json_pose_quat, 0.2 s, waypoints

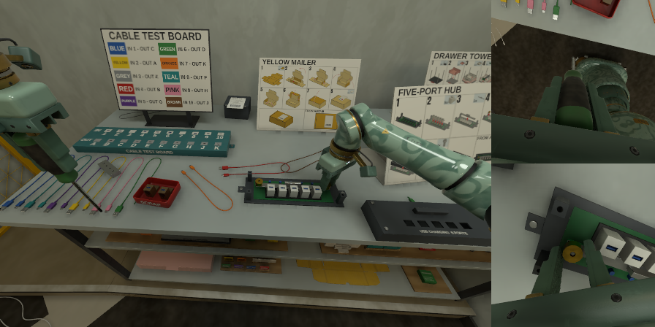R 561 -227 37, 0 1 -100, -56 83 1, 27. L 382 322 264, 0 0 -100, -2 -100 0, 29. Base. Camera 175 4 466, 74 4 -68, 5 -100 0
{"right": {"position": [0.561, -0.227, 0.037], "rotation": [0.001, -0.295, 0.956, 0.004], "gripper": 0.027}, "left": {"position": [0.382, 0.322, 0.264], "rotation": [0.001, -1.000, 0.009, 0.000], "gripper": 0.029}, "base": [0.000, 0.000, 0.000]}

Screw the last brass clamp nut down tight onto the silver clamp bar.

{"right": {"position": [0.561, -0.226, 0.062], "rotation": [0.001, -0.312, 0.950, 0.004]}, "left": {"gripper": 0.019}}
